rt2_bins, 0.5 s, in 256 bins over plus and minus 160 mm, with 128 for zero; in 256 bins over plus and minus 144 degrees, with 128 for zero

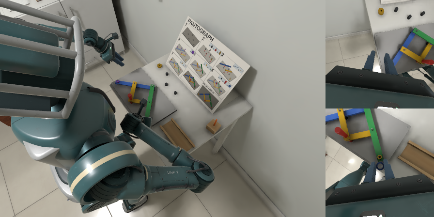R 265 11 84, 36 34 -87, 70 -71 1, 22. L 348 366 115, 45 -20 -87, -41 -91 0, 27. Base. Camera 119 -406 928, 26 43 -87, 82 -57 -4

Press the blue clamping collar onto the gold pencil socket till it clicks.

0 142 140 124 128 128 128 227 128 128 128 128 128 128 193 128 128 128
